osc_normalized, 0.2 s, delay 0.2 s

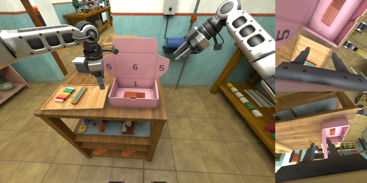R 594 -189 216, 13 60 -79, -99 5 -12, 40. L 514 169 125, 1 0 -100, -97 -25 -1, 74. Base. Head 0 43. Camera 123 0 425, 73 0 -68, 0 -100 0

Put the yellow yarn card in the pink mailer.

[0.000, 0.000, 0.000, 0.000, 0.000, 0.000, 0.27, 0.048, 0.303, -0.066, -0.004, 0.000, 0.393, -0.34, 0.000, 0.000, 0.000, 0.000, 0.000]
